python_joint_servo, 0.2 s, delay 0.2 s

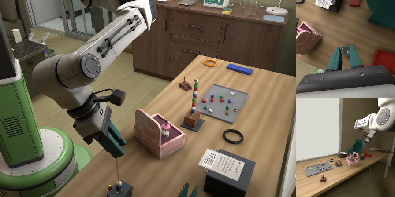R joints 81 95 101 59 -73 -95 66, 189 -614 964, 44 -21 -87, -43 -90 0, 24. Torso joints 393. Base. Camera 60 -1052 1413, 36 75 -56, 90 -43 0
arm.servo_j([1.414, 1.660, 1.760, 1.038, -1.281, -1.660, 1.150])
arm.gripper.move(0.024)
torso.move(0.393)
base.move(0.000, 0.000, 0.000)

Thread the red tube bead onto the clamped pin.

arm.servo_j([1.175, 1.755, 1.733, 1.320, -1.330, -1.679, 1.138])
arm.gripper.move(0.018)
